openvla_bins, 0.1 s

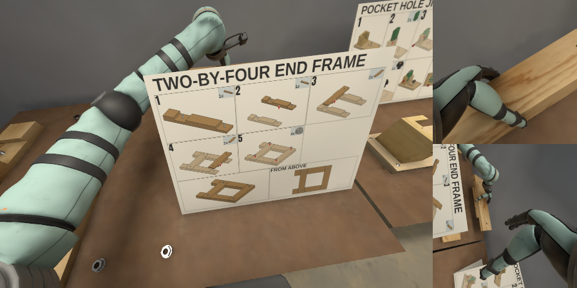R 338 -213 155, 14 30 94, -71 -63 30, 81, tips 13 -10 103, 18 89 104, 3 90 105. L 46 -264 541, 38 52 76, 12 79 -60, 81, tips 13 2 105, 17 -95 99, 3 -95 102. Base. Camera 375, -5 -60 -80

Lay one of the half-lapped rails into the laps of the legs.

128 128 128 128 128 128 255 128 128 128 128 128 128 128 128 128 127 128 127 128 128 128 220 128 128 128 128 128 128 128 128 128 128 128 128
